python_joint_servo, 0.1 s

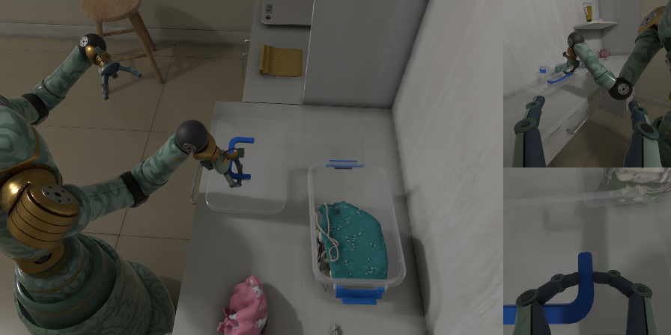R joints 49 -20 20 120 -47 -108 89, 445 -257 108, 42 -39 -82, -70 -72 -2, 10, tips 0 -11 84, 0 9 85. L joints 34 38 -3 109 125 -82 24, 371 118 178, -8 -99 -8, -97 10 -23, 83, tips 0 50 96, 0 -49 97. Torso joints 232. Camera 93 -721 915, 38 47 -80, 76 -65 -1
right.servo_j([0.849, -0.348, 0.345, 2.087, -0.823, -1.893, 1.547])
right.gripper.move(0.010)
right.move_thumb(0.000, -0.011, 0.084)
right.move_index(0.000, 0.009, 0.085)
left.servo_j([0.585, 0.665, -0.055, 1.906, 2.181, -1.439, 0.417])
left.gripper.move(0.083)
left.move_thumb(0.000, 0.050, 0.096)
left.move_index(0.000, -0.049, 0.097)
torso.move(0.232)

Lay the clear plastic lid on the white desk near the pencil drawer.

right.servo_j([0.703, -0.279, 0.308, 2.062, -0.684, -1.827, 1.680])
right.gripper.move(0.000)
right.move_thumb(0.000, 0.006, 0.069)
right.move_index(0.000, -0.015, 0.060)
